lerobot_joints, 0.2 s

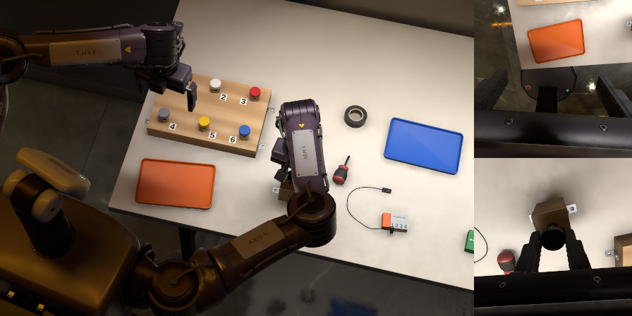R joints 90 40 -107 69 -74 6 120, 573 -298 907, 0 0 -100, 0 100 0, 29. L joints 131 3 -117 77 -77 45 159, 512 2 1171, 0 0 -100, 0 -100 0, 110. Torso joints 775. Camera -323 -490 2667, 44 17 -88, 39 -92 2
{"right_j1.pos": 89.8, "right_j2.pos": 40.1, "right_j3.pos": -106.5, "right_j4.pos": 69.2, "right_j5.pos": -74.0, "right_j6.pos": 5.6, "right_j7.pos": 120.0, "right_grip.pos": 26, "left_j1.pos": 131.1, "left_j2.pos": 3.1, "left_j3.pos": -117.1, "left_j4.pos": 77.2, "left_j5.pos": -77.0, "left_j6.pos": 45.0, "left_j7.pos": 159.3, "left_grip.pos": 100, "t1.pos": 774.7}

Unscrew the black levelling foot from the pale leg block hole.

{"right_j1.pos": 89.9, "right_j2.pos": 40.0, "right_j3.pos": -106.9, "right_j4.pos": 69.2, "right_j5.pos": -73.8, "right_j6.pos": 5.9, "right_j7.pos": 117.6, "right_grip.pos": 0, "left_j1.pos": 131.1, "left_j2.pos": 3.1, "left_j3.pos": -117.1, "left_j4.pos": 77.2, "left_j5.pos": -77.0, "left_j6.pos": 45.0, "left_j7.pos": 159.3, "left_grip.pos": 100, "t1.pos": 774.7}
